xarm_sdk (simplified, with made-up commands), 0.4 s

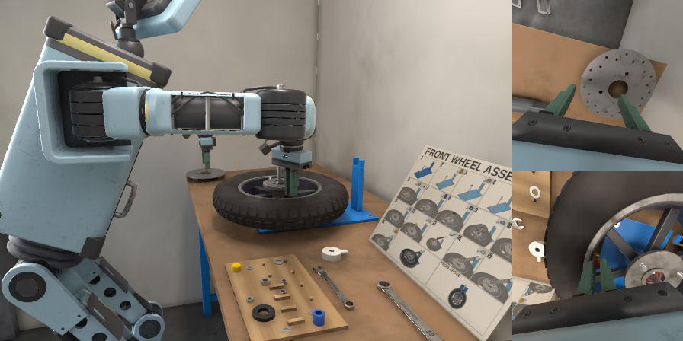R 513 -45 132, 1 1 -100, -44 90 0, 11. L 354 595 85, -1 6 -100, 1 100 6, 78. Base. Camera 158 -994 449, 25 94 -25, 97 -26 -2
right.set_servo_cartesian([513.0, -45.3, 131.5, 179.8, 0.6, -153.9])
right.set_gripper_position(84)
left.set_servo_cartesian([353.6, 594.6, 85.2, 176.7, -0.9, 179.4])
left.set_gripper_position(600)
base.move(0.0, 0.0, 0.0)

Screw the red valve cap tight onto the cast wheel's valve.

right.set_servo_cartesian([512.9, -45.2, 131.5, 179.6, 0.5, -204.5])
right.set_gripper_position(0)
left.set_servo_cartesian([353.7, 594.4, 85.7, 176.7, -0.8, 179.4])
base.move(0.1, 0.1, 0.0)
